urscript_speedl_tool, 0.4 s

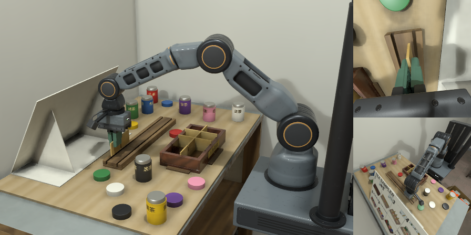R -201 561 1175, -1 100 -2, -93 0 36, 3. Base. Camera 1444, 0 38 93, 100 0 0

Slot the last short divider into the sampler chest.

speedl(in_tool([-0.056, -0.174, -0.049, 0.02, 0.05, -1.21]), a=5)
rq_move(255)
set_base([0.000, 0.000, 0.000])
